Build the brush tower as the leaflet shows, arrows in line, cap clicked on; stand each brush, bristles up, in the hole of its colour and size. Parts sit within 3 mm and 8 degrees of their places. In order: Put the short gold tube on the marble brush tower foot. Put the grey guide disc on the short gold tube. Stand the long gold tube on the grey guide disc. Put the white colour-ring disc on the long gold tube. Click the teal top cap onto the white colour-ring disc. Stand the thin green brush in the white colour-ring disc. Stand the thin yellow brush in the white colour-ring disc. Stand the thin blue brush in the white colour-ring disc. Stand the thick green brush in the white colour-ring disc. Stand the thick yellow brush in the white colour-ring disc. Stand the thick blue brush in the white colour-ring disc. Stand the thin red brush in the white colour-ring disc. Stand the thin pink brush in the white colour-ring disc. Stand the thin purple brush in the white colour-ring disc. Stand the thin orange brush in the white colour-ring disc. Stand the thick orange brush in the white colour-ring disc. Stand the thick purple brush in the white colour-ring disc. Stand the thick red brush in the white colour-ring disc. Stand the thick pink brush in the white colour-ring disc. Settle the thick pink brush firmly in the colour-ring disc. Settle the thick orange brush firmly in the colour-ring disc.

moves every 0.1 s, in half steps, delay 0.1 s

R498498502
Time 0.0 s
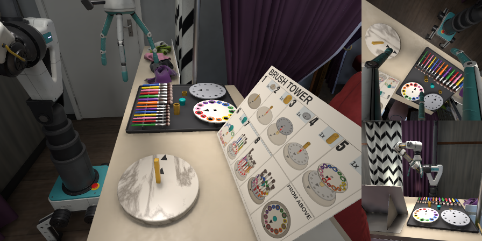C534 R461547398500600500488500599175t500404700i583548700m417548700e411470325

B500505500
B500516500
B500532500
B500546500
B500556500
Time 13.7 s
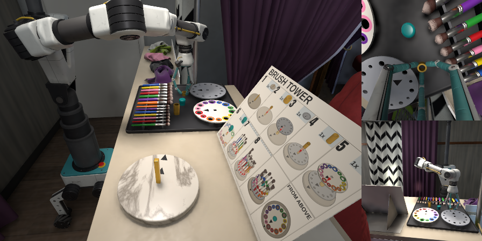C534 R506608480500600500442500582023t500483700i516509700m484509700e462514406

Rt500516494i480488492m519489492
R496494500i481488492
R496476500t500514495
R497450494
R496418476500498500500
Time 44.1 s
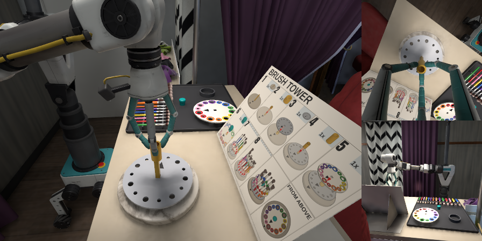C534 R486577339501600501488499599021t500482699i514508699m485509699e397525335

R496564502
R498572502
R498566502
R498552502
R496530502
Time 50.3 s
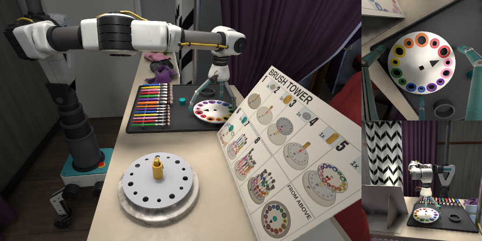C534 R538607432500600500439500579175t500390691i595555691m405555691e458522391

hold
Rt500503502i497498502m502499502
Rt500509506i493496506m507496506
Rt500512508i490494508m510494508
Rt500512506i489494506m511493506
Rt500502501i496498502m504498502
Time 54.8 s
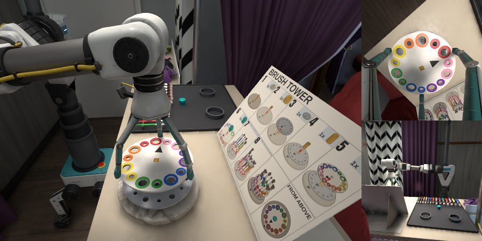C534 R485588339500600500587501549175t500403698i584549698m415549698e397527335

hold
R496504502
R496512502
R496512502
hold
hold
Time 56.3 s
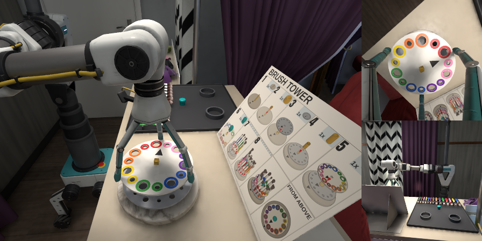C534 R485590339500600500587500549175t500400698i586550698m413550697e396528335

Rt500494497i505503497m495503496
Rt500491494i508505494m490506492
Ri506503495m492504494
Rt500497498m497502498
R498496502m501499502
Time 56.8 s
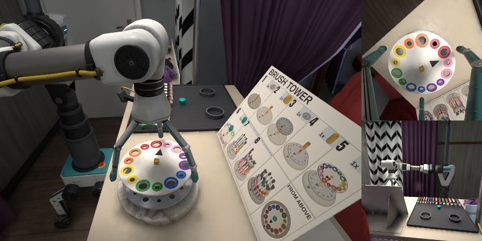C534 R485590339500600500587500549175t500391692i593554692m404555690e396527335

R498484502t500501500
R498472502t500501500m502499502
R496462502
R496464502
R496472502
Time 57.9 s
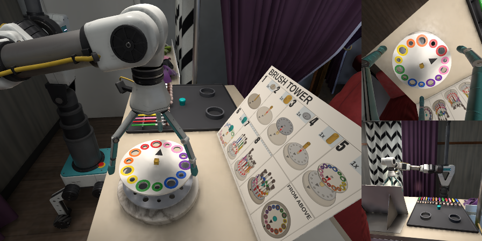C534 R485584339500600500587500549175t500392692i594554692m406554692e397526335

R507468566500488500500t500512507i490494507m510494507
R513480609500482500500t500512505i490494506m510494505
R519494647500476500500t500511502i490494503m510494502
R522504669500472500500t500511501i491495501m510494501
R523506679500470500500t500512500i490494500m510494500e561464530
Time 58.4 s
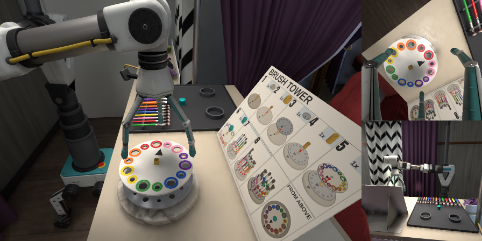C534 R487581351500600499583501555172t500408699i581547700m420546700e401523337

R523506683502468500500t500512500i491494500m510494500e570460537
R523506685502468500500t500511500i491495500m510495500e577456544
R523506685502468500500t500511500i491495500m510495500
R521508685502470500500t500511500i490495500m510494500
R521508683502470500500t500511500i490495500m510494500
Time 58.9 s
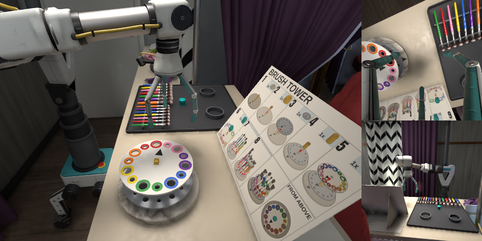C534 R493582386500600499570501571134t500428700i565537700m437537700e414514344

R523508683502470500500t500511500i490494500m510494500
R523508683502468500500t500511500i490494500m510494500e596470587
R523508685502468500500t500511500i490494500m510494500e595468597
R523508685502468500500t500512500i490494500m510494500
R523510683502468500500t500512500i490494500m510494500
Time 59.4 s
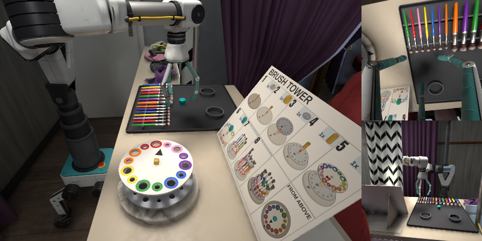C534 R498584420499600499554501584096t500447700i549528700m454527700e433507360

R522516675502470500500t500512500i490494500m510494500
R517534647502474498500t500512500i490494500m511494500
R512552611502480498500t500511500i490494500m510494500
R505562568502486498500t500506500i491495500m505497500
R502558536502490500500t500503500i495497500m504498500
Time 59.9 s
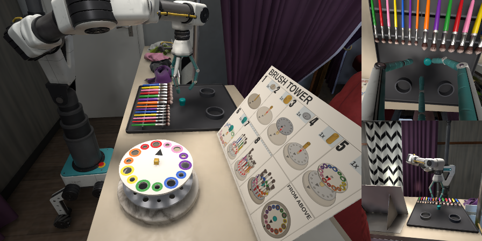C534 R502589451500600499537501593057t500467700i532519700m470517700e449506381

R499540514t500503499i497498499m504498499
Rt500501500i499499500m501499500
hold
Rt500499500
hold
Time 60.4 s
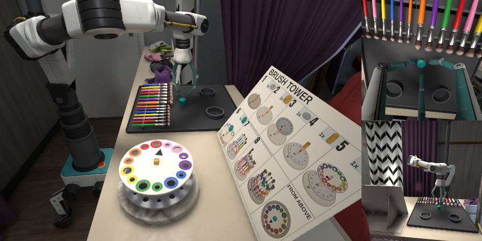C534 R502597456499600500533500594048t500470700i527515700m474515700e452509384

hold
R498516502
R496532500
R496546500
R496546500
R498532500
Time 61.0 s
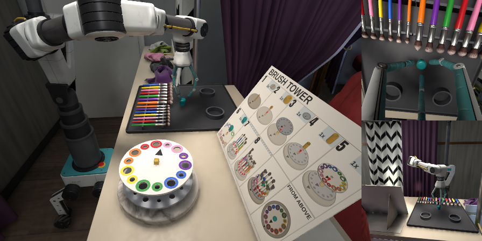C534 R502602456499600500533500594048t500470699i527515700m474515700e453512384

hold
R498506502
hold
hold
hold
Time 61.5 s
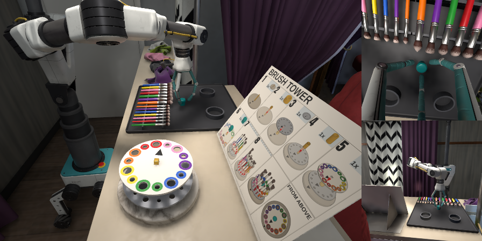C534 R502606456499600500533500594048t500470699i527515700m474515700e453513384

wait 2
Rt500505500i495497500m505497500
hold
Rt500505500i495497500m505497500
Rt500504500i495497500m505497500
Rt500504500i495497500m505497500
Rt500504500i495497500m505497500
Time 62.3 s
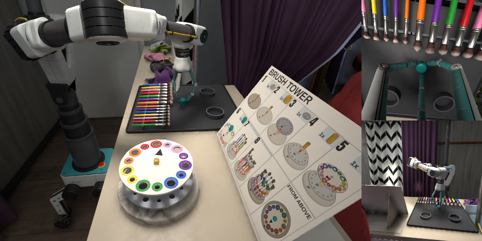C534 R502606456500600500533500594034t500476699i520511700m480511700e453513384

Rt500504500i495497500m505497500
Rt500501500i497499499m503499499
Rt500511496i484491494m516491494
Rt500522491i471483486m529483486
Rt500530488i462479481m538478481
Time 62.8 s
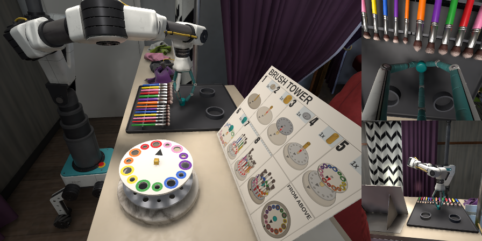C534 R502606456500600500533500594024t500481698i516509699m484509699e453513384

Rt500528489i463479481m537478481
R498484500
R498462498t500526490i464478481e491480495
R495430486500498498500
R490404463500494498500
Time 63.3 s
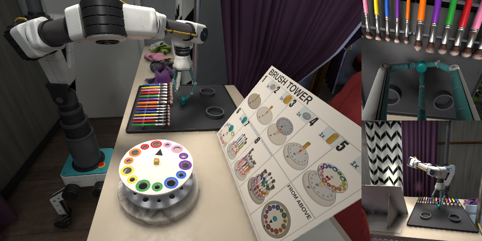C534 R502603455500600500533500594023t500482698i515509699m485509699e453512384

R484400427500490500500
R480416387500488500500
R477440354500486502500
R473456336500486500500
R472464328500486500500
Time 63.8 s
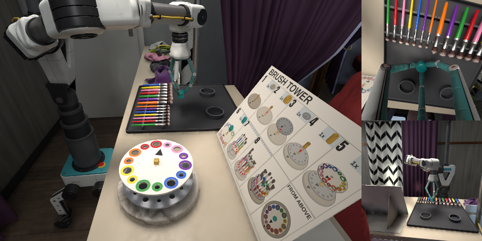C534 R500588437500600500527500596023t500482698i515509699m485509699e444507372

R470464328498484500500e403520400
R472466326498484500500e402520410
R470466328498484502500
R470466328498484502500
R470468326498484502500
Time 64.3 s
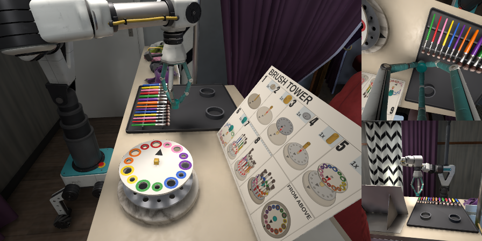C534 R495581404500600501517499599023t500482698i515509699m485509699e425511352

R472470326498484500500
R472476324498484500500
R470482324498484500500
R470488324498484500500
R470492330498484500500
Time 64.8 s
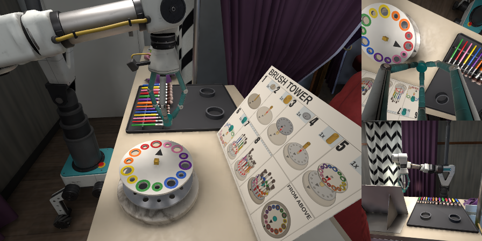C534 R490577370500600501506499600023t500482698i515509699m485509699e408518340

R471494342498484500500
R476496366498486500500
R481498395498488500500e477510492
R487498431e485504495
R490498463e494498499
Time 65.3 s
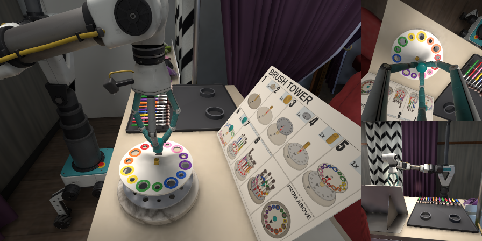C534 R486577342500600501496499600023t500482698i515509699m485509699e399524336

hold
hold
hold
R498496502498500500500
hold
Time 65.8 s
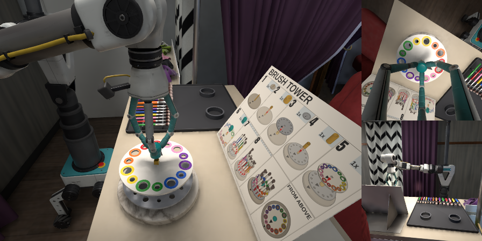C534 R485577339500600500495500600023t500482698i515509699m485509699e398524336

R498502502500500498500t500529489i459475477m541475477
R496512502504500498500t500530488i458474476m542474475
R496522500506500497500
R496524500506500497500t500531488
R498524502
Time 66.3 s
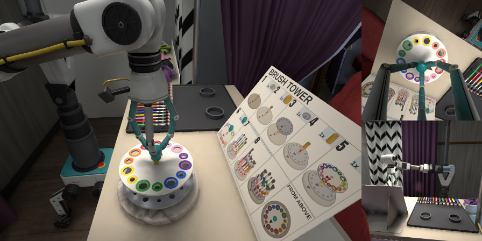C534 R486579338501600502495498600023t500482698i515509699m485509699e397525335

R498522502
R498520502
R496518502
R496516502
R496514502
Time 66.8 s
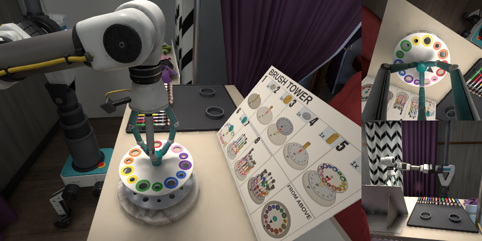C534 R486583339501600503495497600023t500482698i515509699m485509699e396526335

R496516502
hold
hold
hold
R498506502
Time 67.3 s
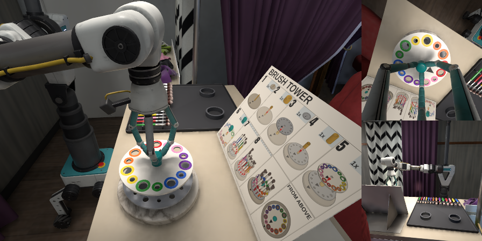C534 R486584339502600503495497600023t500481698i515508698m485508699e396527335

R498500502
R498494502
R498490502
R496488502
hold
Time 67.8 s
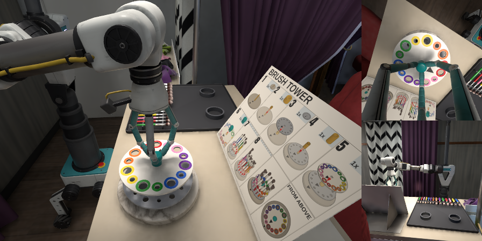C534 R486583339501600503495497600022t500481698i515508699m485509699e396526335

R496490502
hold
Rm541474476
hold
Rt500524492i467481484m532479484
Rt500508498i488493496m511493496
Rt500499500i501500500m499500500
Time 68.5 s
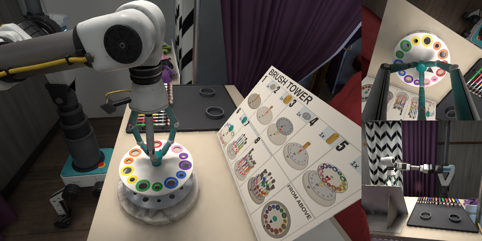C534 R486583339501600503495497600023t500481698i515509699m485509699e396527335

Rt500499500i501500500m499501500
Rt500499499i501501499m499501499
Rt500498500i501501500m499501500
Rt500494500i506504500m494503500
Rt500492501i508504500m492504500
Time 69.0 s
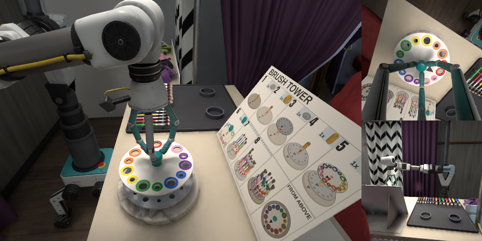C534 R486582339502600503495497600028t500479698i517510699m483510699e396526335

Rt500495501i506504500
Rt500498501
hold
Rt500499500
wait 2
R498490502
R496476502e504492500
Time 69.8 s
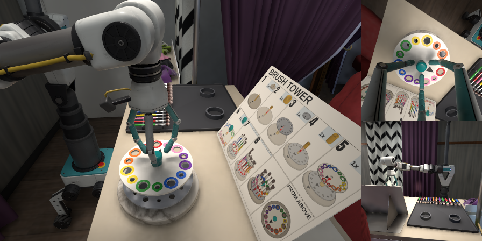C534 R486583339501600503495497600045t500470699i525515699m475514699e396526335

R496456502500500498500e506486501
R496458502e504484502
R496466502e504484500
R498474502e504484500
R498474502e506484501
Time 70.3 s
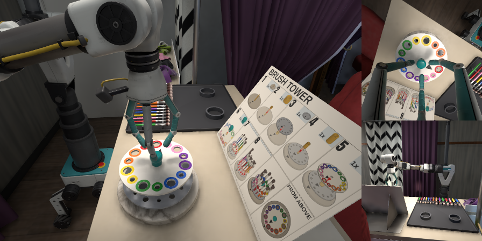C534 R485577339502600503495497600045t500470699i525515699m475514699e396524335

R496478502e506486501
R496480502e504488500
R496482502e502490500
R498482502e502490500
R498482502e506490501
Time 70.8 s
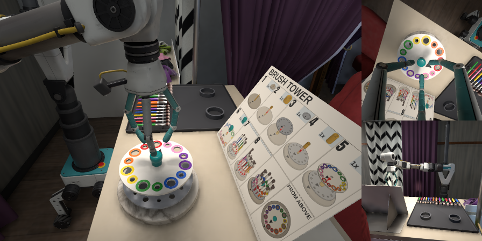C534 R485573339502600503495497600045t500470699i525515699m475514699e397522335

R498484502e506492501
R498488502e504494500
R496488502e502494500
R496488502e502492500
R496486502e502490500
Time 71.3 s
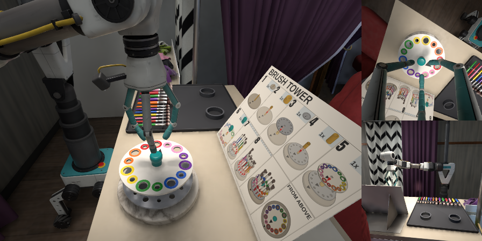C534 R486571339502600503495497600045t500470699i525515699m475514699e397520335

R498484502e504490502
R498486502e504492502
Re504494502
R498492502e502496500
R498490502e504496500
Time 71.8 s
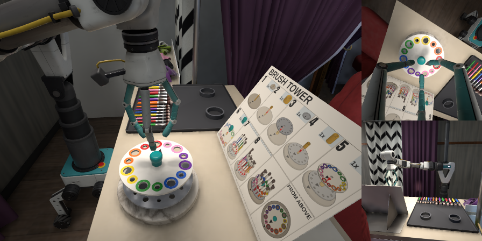C534 R485569339502600503495497600045t500470699i525515699m475514699e397518335

Re504496502
R496490504
Re502498500
Re502498500
R498492502e504496502
